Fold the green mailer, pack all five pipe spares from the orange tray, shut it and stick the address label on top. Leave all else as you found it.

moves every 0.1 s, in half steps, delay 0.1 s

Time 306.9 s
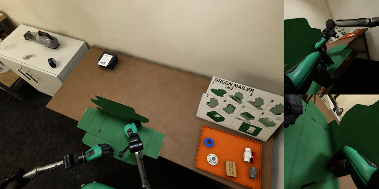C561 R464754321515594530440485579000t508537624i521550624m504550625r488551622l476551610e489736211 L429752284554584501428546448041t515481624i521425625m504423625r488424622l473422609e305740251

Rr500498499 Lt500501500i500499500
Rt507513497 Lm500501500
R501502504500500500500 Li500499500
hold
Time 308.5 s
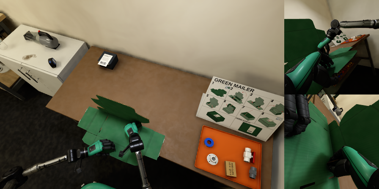C561 R464754321514595529441484579000t509539623i520553624m504551626r487551622l473552609e489736212 L431751291562578502434554447044t516484625i521425625m504425625r488424622l473422609e306740251

L513430542485472517500t499497500
L519446559486472514500
L525462568488472513500
L527482573489472511500
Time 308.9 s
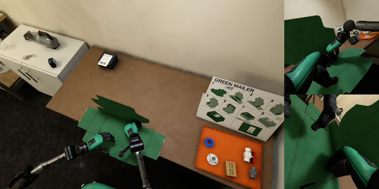C561 R464754321514595529441484579000t509539623i520553625m504552626r487551622l473552609e489736211 L434739304552585506444540427041t515481625i521425625m504425625r488424622l473422609e320743257

L526502576488474509500
L524526572490476508500
L521540565492480507500
L517546547493484505500
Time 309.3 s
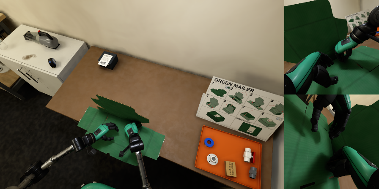C561 R464754321514595529441484579000t509539623i520553625m504552626r487551622l473552609e489736211 L438743317547588507454532417041t515481625i521425625m504425625r488424622l473422609e332742261

L507538527495490504500
L487500499501502508500e486492508
R503534497493502499500 L466462475504512511500e462480519
R501532497487502488500 L447456465505518513500e446480515
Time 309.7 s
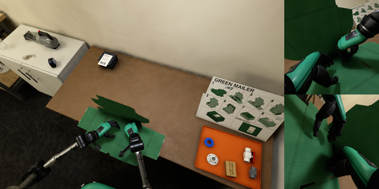C561 R464754321515595528441485580000t510539623i520553624m504552626r487551622l473552609e489736212 L434742316542591507450529418041t515481625i521425625m504425625r488424622l473422609e331741263

R499532498480500478500 L433476466504520516500
R497532499478500472500 L416494469504522516500
R497532499477502470500 L405506471505524517500
R499532498476502471500 L399514484505524517500
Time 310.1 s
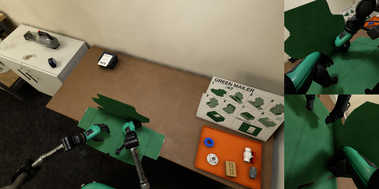C561 R464754322531593519441503580000t511538623i520553624m504551626r488550622l472551609e488733219 L417740310533594506437526427041t515481625i521425625m504425625r488424622l473422609e314736262

R501532497476502473500 L406516496504524516500
R502532495484502483500 L441512502503516512500
R506532493
R508532493492500497500 L500502500
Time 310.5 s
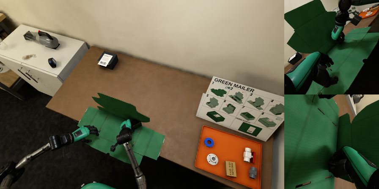C561 R463754322542590512443516580000t512537624i520552624m504550625r488549621l472551609e486730224 L404742309526596505427523435041t515481625i521425625m504425625r488424622l473422609e301731260

hold
hold
hold
hold
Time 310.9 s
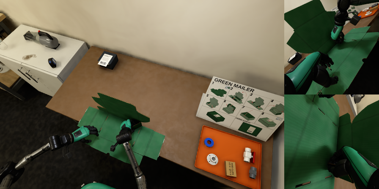C561 R463754322542590511443517580000t512537624i520552624m504550625r488549621l472551609e486730225 L404742309526597505427522435041t515481625i521425625m504425625r488424622l473422609e301731259

L504502505
hold
hold
hold
L533504463504506483500
